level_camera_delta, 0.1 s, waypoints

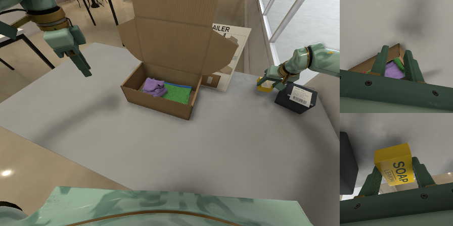R 508 414 458, 13 92 36, -95 0 32, 55. L -279 233 332, 1 100 0, -45 0 90, 30. Base. Head 3 56. Camera 476, 0 83 56, 100 0 0

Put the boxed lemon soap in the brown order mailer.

R490474486500500501497 L500500501500499501500 B500500501
